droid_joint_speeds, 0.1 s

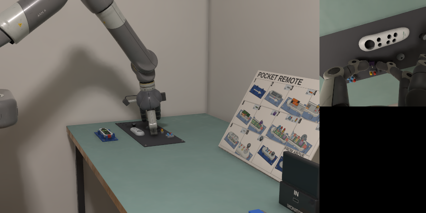R joints -6 46 7 94 -15 36 -64, 681 134 11, 15 7 -99, 33 94 11, 17, tips 0 -21 158, 30 124 158, 0 19 160, -30 125 157. Torso joints 713. Camera 79 -1279 404, 40 90 -19, 91 -41 -1

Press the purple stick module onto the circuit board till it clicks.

[0.00, 0.00, 0.00, 0.00, 0.00, 0.00, 0.00, 0.95, 0.000, 0.000, 0.000, 0.000, 0.000, 0.000, 0.000, 0.000, 0.000, 0.000, 0.000, 0.000, 0.000]
